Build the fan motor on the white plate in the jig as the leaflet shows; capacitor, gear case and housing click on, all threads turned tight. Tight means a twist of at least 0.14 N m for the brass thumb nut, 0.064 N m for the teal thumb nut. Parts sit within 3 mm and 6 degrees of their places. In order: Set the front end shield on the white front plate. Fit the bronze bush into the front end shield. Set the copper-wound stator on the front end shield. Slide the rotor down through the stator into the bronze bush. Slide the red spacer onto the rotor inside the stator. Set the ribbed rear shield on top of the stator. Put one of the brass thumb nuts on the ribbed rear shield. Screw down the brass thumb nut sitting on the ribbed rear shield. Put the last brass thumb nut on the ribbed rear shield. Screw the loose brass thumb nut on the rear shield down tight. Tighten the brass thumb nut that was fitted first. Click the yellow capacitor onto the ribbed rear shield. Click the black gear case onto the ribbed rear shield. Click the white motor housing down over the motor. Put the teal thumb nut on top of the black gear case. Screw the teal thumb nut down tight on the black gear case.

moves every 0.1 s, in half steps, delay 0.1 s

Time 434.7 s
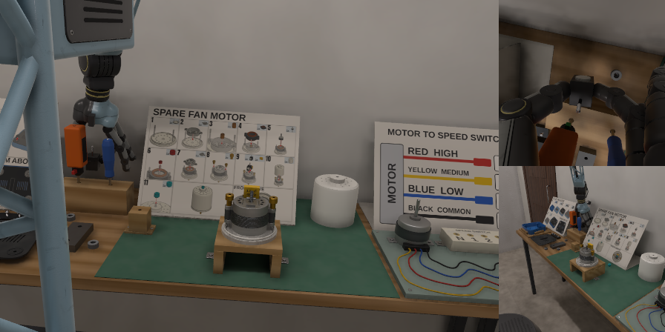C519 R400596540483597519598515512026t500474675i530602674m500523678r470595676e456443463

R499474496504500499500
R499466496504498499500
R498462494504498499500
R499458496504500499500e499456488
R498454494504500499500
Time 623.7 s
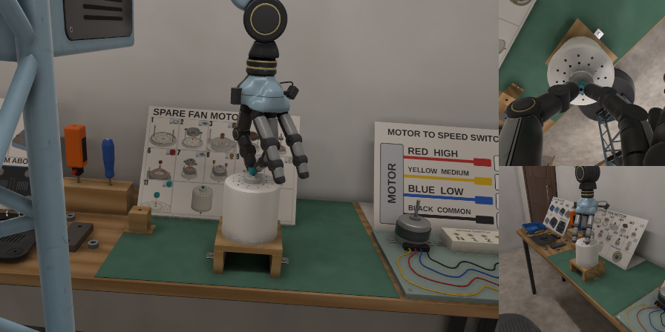C519 R511570462500600500567500426005t500485675i530613666m500513677r470613666e444407452

R500506500500442500500
R500504500500442500500
R500504497500458500500
R500506500498480501500
hold
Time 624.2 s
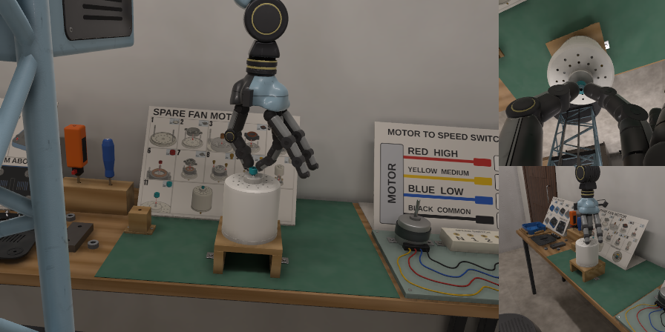C519 R511570462500600500593500462005t500484675i530614665m500512677r470614665e448404450

hold
hold
R500498500m500494498r500501499
R500488500502500499500t500501500m500497499
R499480498503506500500t500501500m500501500r500499500
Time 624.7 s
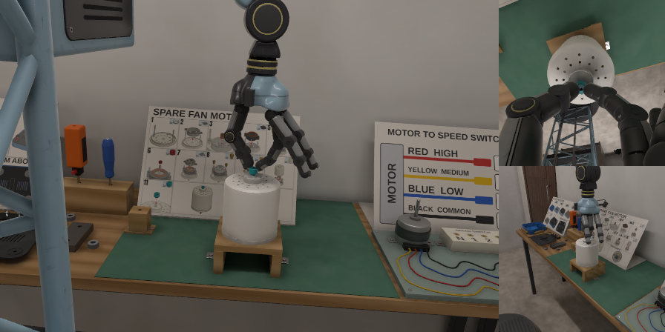C519 R511569462500600499593500463002t500485675i530614665m500511676r470614665e448403449

R500482497503536500500t500499500i500501500m500503501r500501500
R500492497500570500500t500498501i500505496m500504502r500505496
R498500501499586498500i500507494r500508494
R498502501499588498500i500507494m500502501r500507494
R499500498500588500500i500506495r500506496e455532517
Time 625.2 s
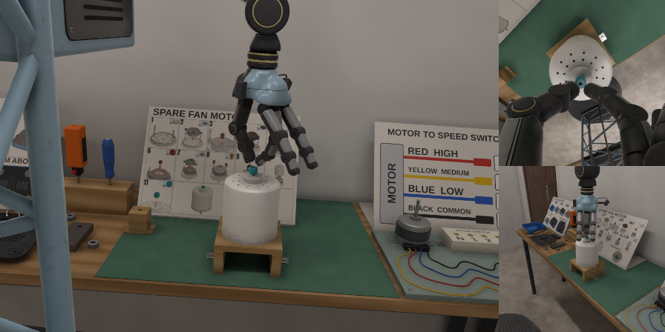C519 R511566462500600500569500428006t500484675i530618663m500513678r470618662e443404450

R502498499500588500500t500499500
R498500501500586500500i500502498m500501500r500502498
R498500501500586500500
R500502497499586498500e472524509
R500500500499584498500
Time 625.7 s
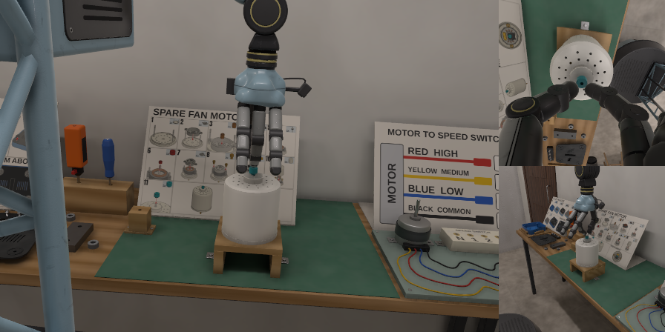C519 R510566461499600500488500401008t500483676i530624657m500515678r470624657e433412454

R498500501500584500500
R500500500500586500500
R500500500500586500500
R500500503499584498500
R498500501499582498500
